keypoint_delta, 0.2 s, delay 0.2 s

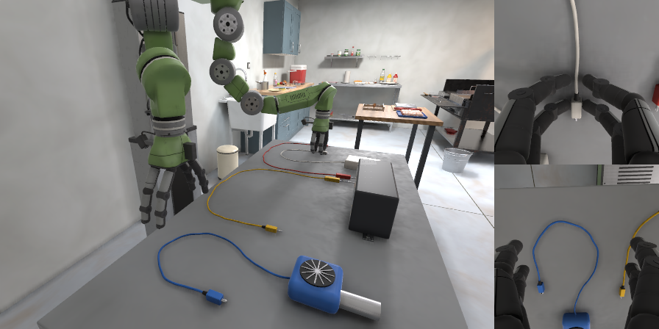R -147 271 466, 0 100 0, 42 0 91, 126, tips 18 -74 147, 18 74 147, -18 74 147, -18 -74 147. L 325 363 1081, 0 100 0, 51 0 86, 12, tips 18 14 146, 18 -14 147, -18 -14 147, -18 15 146. Base. Camera 378, 0 37 93, 100 0 0

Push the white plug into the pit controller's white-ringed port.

R500500500 L500500500494500490506500510t500492500i500508500m500501500r500499500 B500500500
